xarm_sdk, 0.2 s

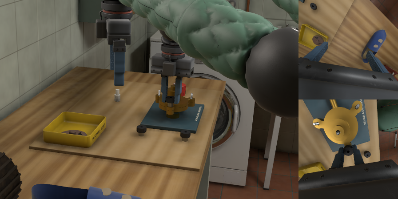R 590 -307 96, 0 0 -100, -90 44 0, 25. L 764 -57 247, 0 0 -100, 0 100 0, 110. Camera 854 987 553, -15 -93 -33, -99 14 4
right.set_servo_cartesian([589.9, -306.7, 96.0, -180.0, 0.2, -116.2])
right.set_gripper_position(191)
left.set_servo_cartesian([764.3, -57.0, 247.3, 179.8, -0.1, 180.0])
left.set_gripper_position(850)

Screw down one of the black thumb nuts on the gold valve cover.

right.set_servo_cartesian([590.1, -307.1, 96.4, -180.1, 0.2, -146.2])
right.set_gripper_position(115)
left.set_servo_cartesian([764.4, -57.2, 247.4, 179.8, -0.1, 180.0])
